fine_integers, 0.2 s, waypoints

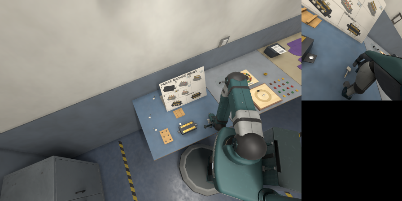R 120 -301 21, -2 2 -100, 17 -99 -2, 35, tips 15 12 113, 15 81 113, 6 44 74. Base. Camera 337 203 1205, 25 -43 -87, -95 -29 -13
11967,-30101,2086,-31108,-2641,260,3549,1495,1192,11314,1502,8125,11313,607,4356,7402,0,0,0

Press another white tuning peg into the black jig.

12146,-30689,1878,-31280,-2790,359,3290,1495,1292,11014,1502,8125,11213,607,4356,7502,8,0,6
